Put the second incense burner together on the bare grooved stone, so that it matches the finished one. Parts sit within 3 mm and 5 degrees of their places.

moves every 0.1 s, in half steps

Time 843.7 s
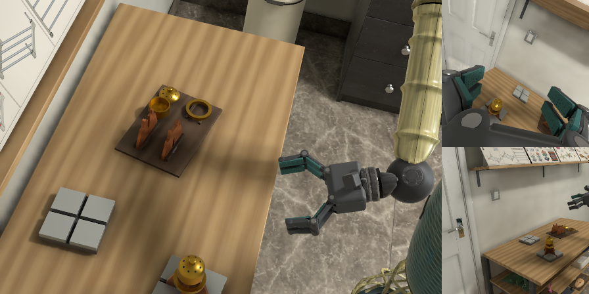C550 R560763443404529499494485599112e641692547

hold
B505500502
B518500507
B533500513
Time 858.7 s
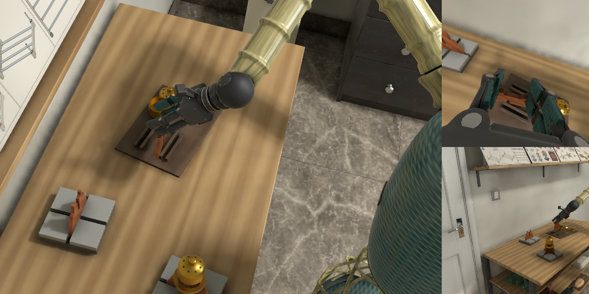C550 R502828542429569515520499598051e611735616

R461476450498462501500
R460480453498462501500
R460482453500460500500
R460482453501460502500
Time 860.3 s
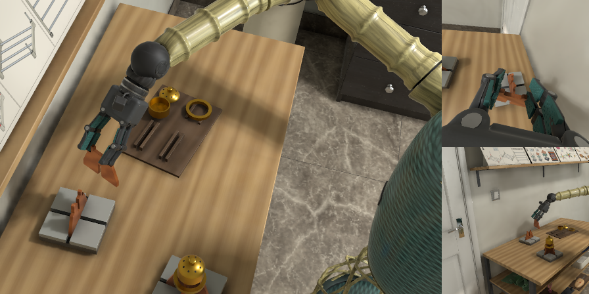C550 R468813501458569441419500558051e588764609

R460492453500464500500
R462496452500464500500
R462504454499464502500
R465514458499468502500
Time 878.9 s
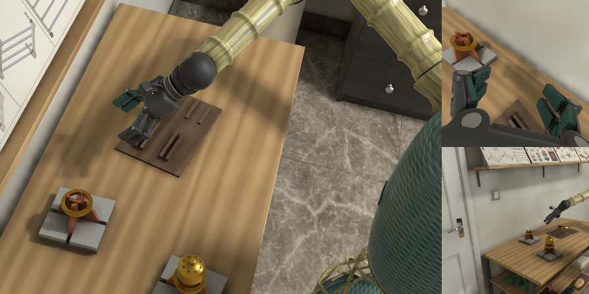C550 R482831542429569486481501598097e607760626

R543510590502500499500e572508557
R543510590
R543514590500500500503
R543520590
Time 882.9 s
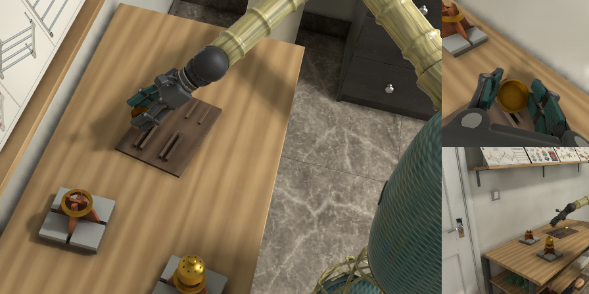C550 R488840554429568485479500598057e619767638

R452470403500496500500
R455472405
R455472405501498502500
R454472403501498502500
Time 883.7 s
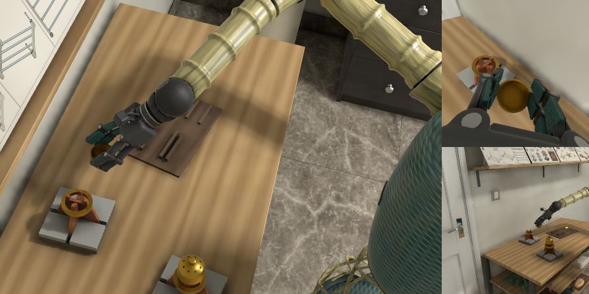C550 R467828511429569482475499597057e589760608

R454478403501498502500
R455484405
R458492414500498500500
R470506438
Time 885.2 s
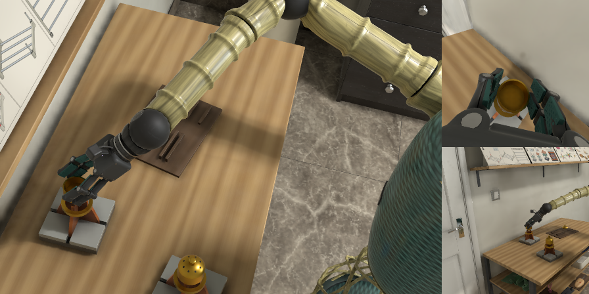C550 R456828488429568481473499596057e574761587

R502500499
R502504499501500498500
R500506500
R500506500
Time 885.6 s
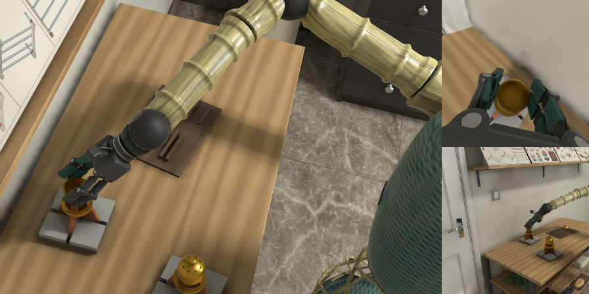C550 R456829488430569481473499596057e574761586

R500508500
R500510500
R500510500
R502508499
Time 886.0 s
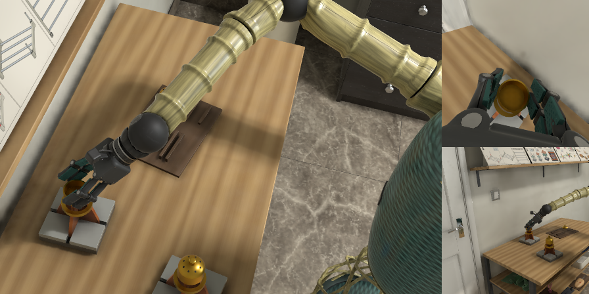C550 R456831488430569481473499596057e574763586

R502508499
R500508500
R500508500
hold
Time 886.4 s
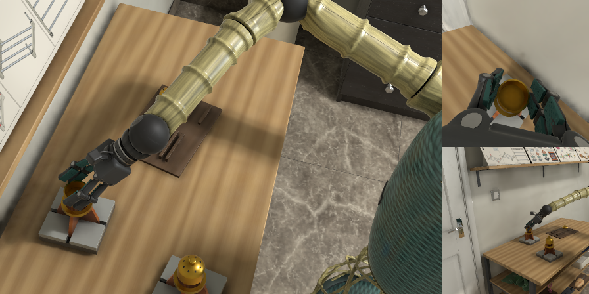C550 R456832488430568481473499596057e573763586

R500500500
hold
hold
hold
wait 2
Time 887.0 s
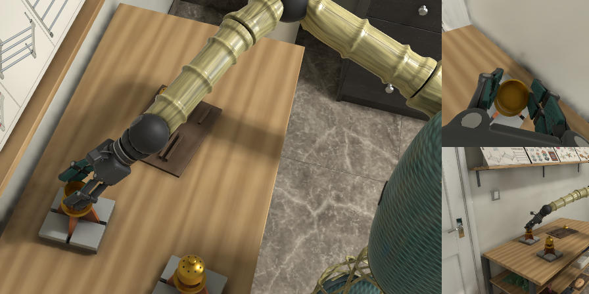C550 R456832488430569481473499596057e574763586

R500500500500500500523
hold
hold
hold
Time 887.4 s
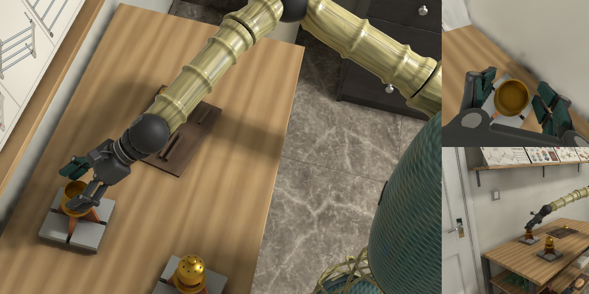C550 R456832488430569481473499596080e574763586

R501492502
R505468511
R514450529500502500500
R531454558
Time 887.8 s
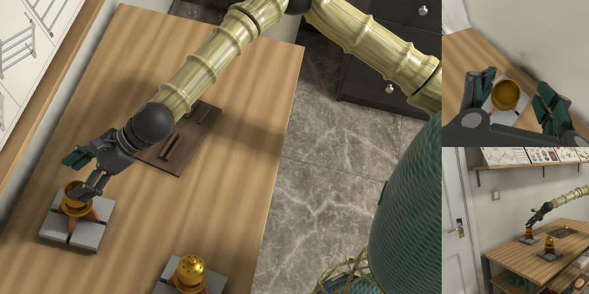C550 R457826491430569482474499597080e576759589

R539468582500504500504
R545484595500504500500
R545496595500504500504
R545504595499504498500
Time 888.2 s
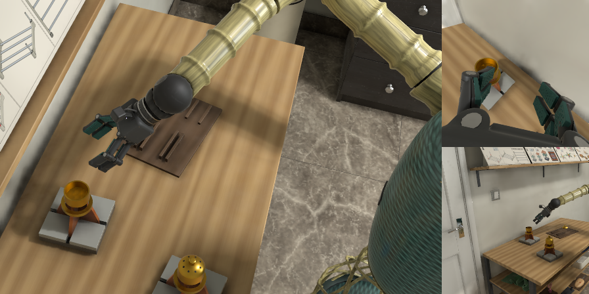C550 R468822513429568484477499597086e588755605

R546510597499504498500
R546512597500506500500e564510574
R546512597500506500504e565512569
R545514595e568510566
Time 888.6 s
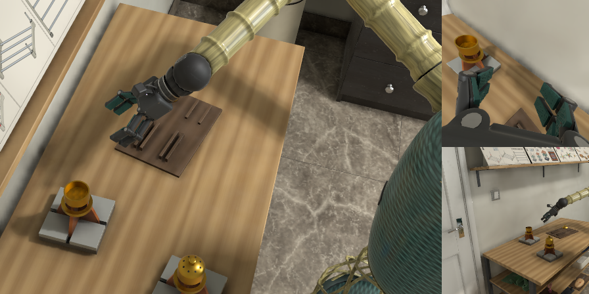C550 R478824535428568486480499598090e602757621

R545514595499504498500e569512562
R547512595499506498500
R545512595500504500504
R545512595500504500500
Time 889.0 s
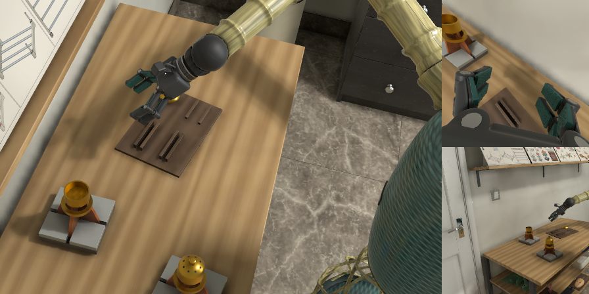C550 R487827553428568488483500599094e618759635

R545514595500504500500
R545516595502504499500
R545520595501506498504e576522543
R545522594499506498500
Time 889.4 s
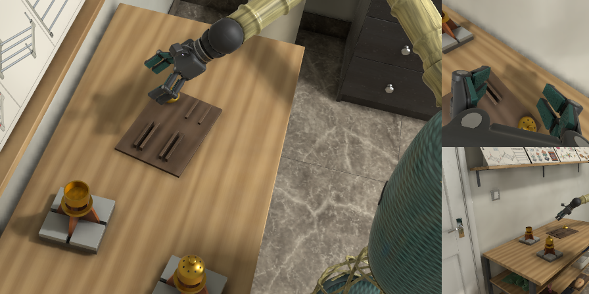C550 R498831577428568491487500599098e636763645

R543530590500504500500
R539538582500504500500
R534544570
R520542544500502500500
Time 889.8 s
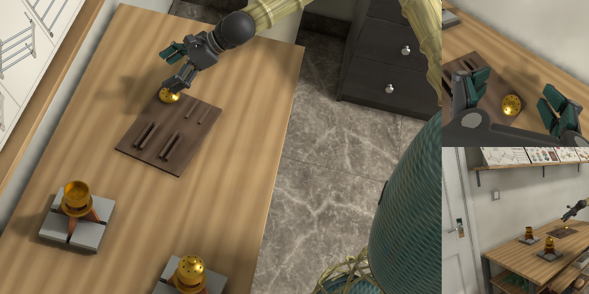C550 R507840594427568492489500599098e650769652

R510532520
R504518505
hold
hold
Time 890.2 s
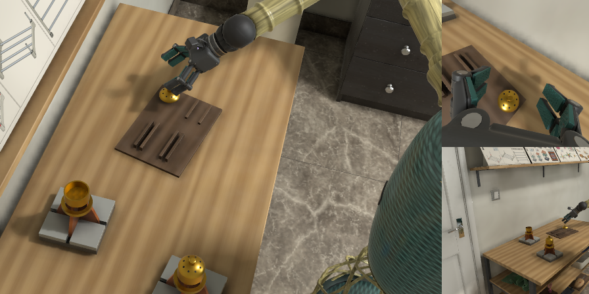C550 R507843596427568493490500599098e652771653

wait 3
R499498498
R497498497
hold
R499500498
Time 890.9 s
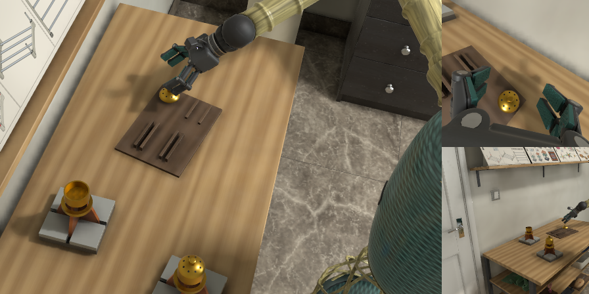C550 R507843595427568493490500599098e651771653

hold
R500500500500500500460
R500514500500500500460
R500532500499500498460
R501540502499500498460
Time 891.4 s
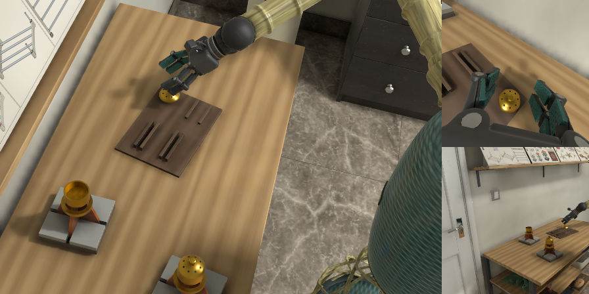C550 R507846596428569492490500599059e651772653

R500534500500500500473
R501522498
R499512498
hold
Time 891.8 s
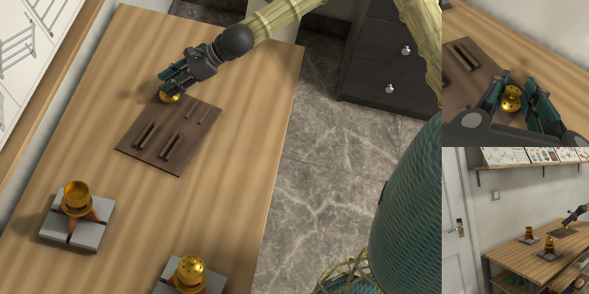C550 R507852596428569492490500599032e650775653

hold
R501498498500500500468
hold
hold
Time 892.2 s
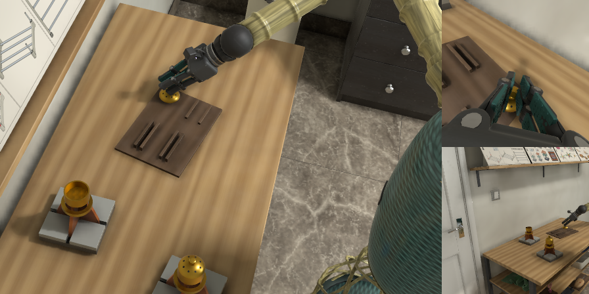C550 R507852596428569492490500599014e650775653

R500500500
hold
hold
R495472491
R489446476e490476492
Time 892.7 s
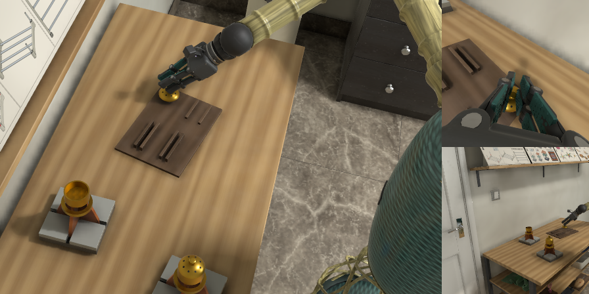C550 R506848595427568492490500599014e650774653

R478434450502498499500e471468485
R466440429502496499500e450466476
R458450416500494500500
R459458410
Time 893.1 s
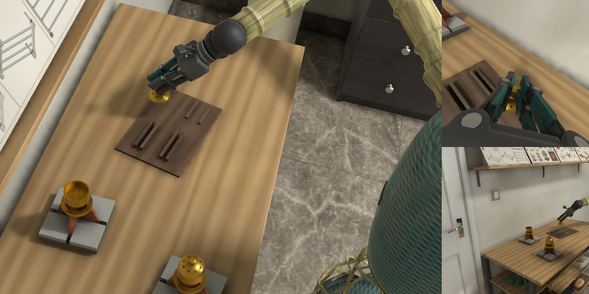C550 R499836579428569490487500599014e640767648

R457464406500496500500
R457468406500494500500
R455472405501494502500
R455474406499494502500e430488455
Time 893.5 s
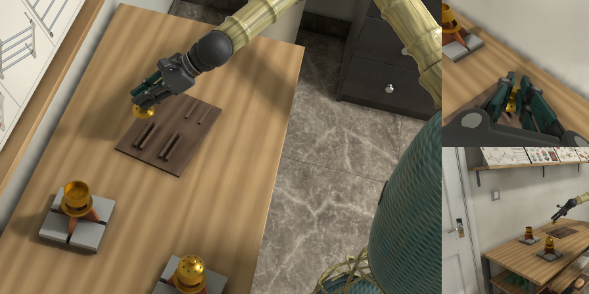C550 R489830558428569488483500599014e624761638

R457474406498494501500e431490453
R457476406500494500500e429486447
R456476402501494502500e430484443
R455476405501494502500e431486438
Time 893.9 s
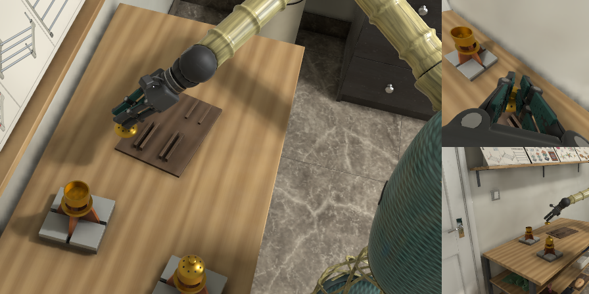C550 R479825537429569484478500598014e608758627

R455476406500494500500e435488437
R457476406
R457476404499496502500
R456476402499494502500
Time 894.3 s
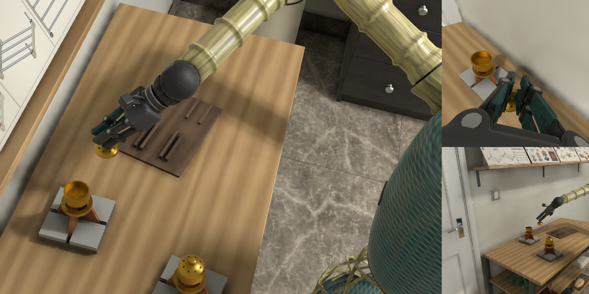C550 R469820516429568481475500597014e594755612

R455480405500494500500
R455482406500494500500
R458488408501494502500
R462494415
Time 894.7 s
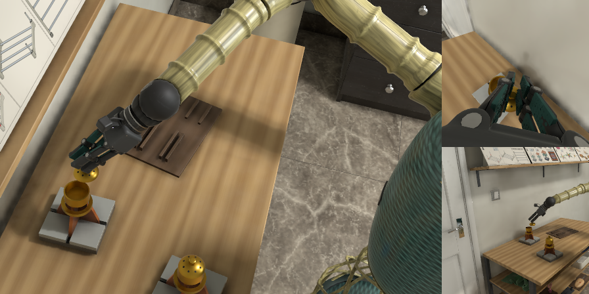C550 R461817498431569479471500596014e582754595

R472506437499496502500
R483514461
R492512486
R499504496500500500500
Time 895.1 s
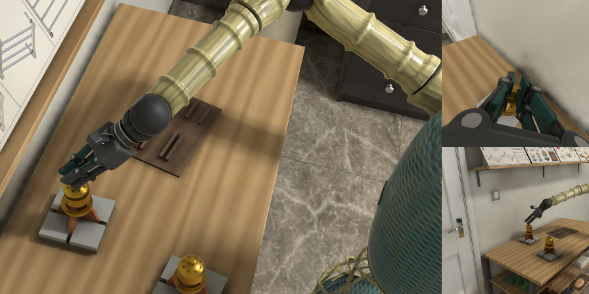C550 R456819488430568477469501595014e577756587

hold
hold
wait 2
R501498502
hold
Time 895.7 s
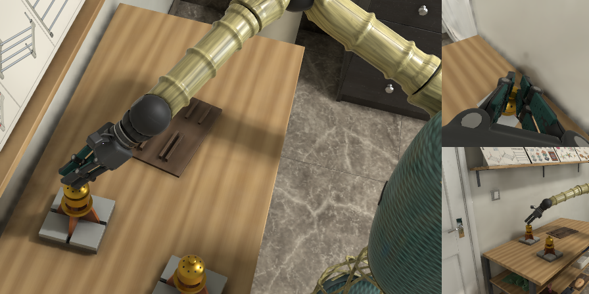C550 R456819488431568477469500595014e577756587

R501500502
hold
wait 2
R499500498
R499504498
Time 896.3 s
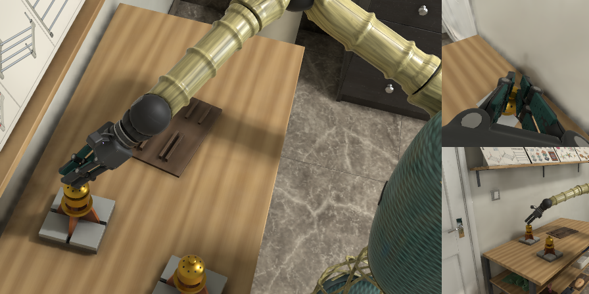C550 R456819488431568477469500595014e577756587

R499508498499500498500
R500508500
R500508500
R500508500e497512503
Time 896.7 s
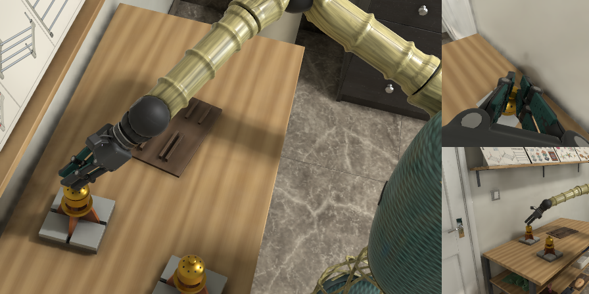C550 R456821488431569477469501595014e576757587

R500508500
R500510500
R502508499
R500500500
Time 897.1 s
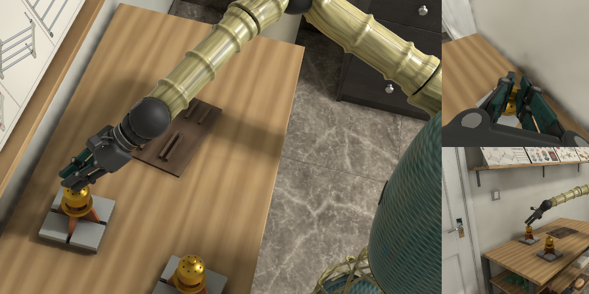C550 R456822488431568477469501595014e576758588

hold
hold
hold
hold
hold
